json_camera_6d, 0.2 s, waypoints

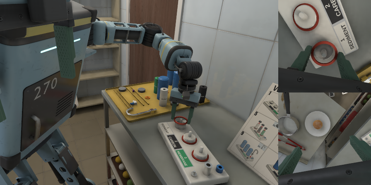R -124 -9 243, -4 89 44, 30 -42 86, 110. L 176 109 834, -9 94 33, -89 -23 40, 58. Base. Camera 536, 4 -90 -44
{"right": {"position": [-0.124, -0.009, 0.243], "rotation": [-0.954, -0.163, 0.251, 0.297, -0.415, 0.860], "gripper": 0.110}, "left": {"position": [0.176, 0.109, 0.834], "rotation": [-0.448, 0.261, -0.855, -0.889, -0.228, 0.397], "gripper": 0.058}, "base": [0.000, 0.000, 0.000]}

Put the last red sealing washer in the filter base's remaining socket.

{"right": {"position": [-0.124, -0.009, 0.243], "rotation": [-0.954, -0.163, 0.250, 0.297, -0.415, 0.860], "gripper": 0.110}, "left": {"position": [0.176, 0.119, 0.838], "rotation": [-0.448, 0.261, -0.855, -0.889, -0.228, 0.396], "gripper": 0.052}, "base": [0.000, 0.000, 0.000]}
